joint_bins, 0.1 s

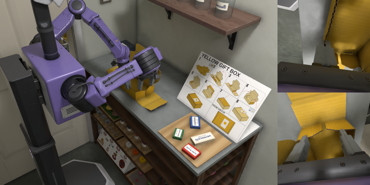R joints 120 21 47 93 -31 -68 -25, 505 -81 77, -7 13 -99, -100 -2 7, 72. L joints 122 15 50 108 -47 -47 -7, 430 -14 59, 2 -26 -97, 100 2 1, 2. Torso joints 729. Base. Camera -228 -1040 980, 46 64 -62, 82 -58 1

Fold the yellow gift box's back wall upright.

129 126 127 129 125 130 130 196 128 128 128 128 128 128 128 0 128 128 128 128
